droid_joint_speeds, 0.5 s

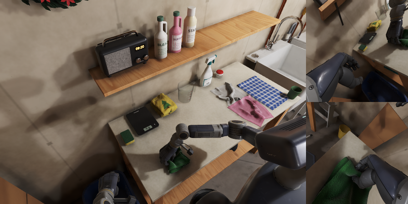R joints 6 56 -74 72 69 -66 -34, 442 103 20, 0 -11 -99, -1 99 -11, 11, tips 16 35 123, 21 61 125, 3 61 125, -13 57 122, -27 58 110. L joints -82 -56 122 102 86 -84 -32, 402 423 203, 16 -8 -98, -90 40 -18, 29, tips 15 -25 124, 21 -68 125, 4 -69 125, -13 -68 122, -27 -71 109. Torso joints 617. Base. Camera 37 403 1055, 61 -33 -72, -51 -86 -5

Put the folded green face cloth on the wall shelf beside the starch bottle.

[0.06, 0.07, 0.09, 0.15, 0.06, -0.13, 0.06, 1.00, 0.002, 0.004, -0.001, 0.000, -0.002, -0.001, 0.000, 0.000, 0.000, 0.001, -0.002, 0.002, -0.001, -0.004, 0.000, 0.01, 0.00, 0.00, 0.01, 0.00, 0.00, 0.00, 0.70, 0.000, 0.000, 0.000, 0.000, 0.000, 0.000, 0.000, 0.000, 0.000, 0.000, 0.000, 0.000, 0.000, 0.000, 0.000, 0.000, 0.000, 0.000, 0.000]
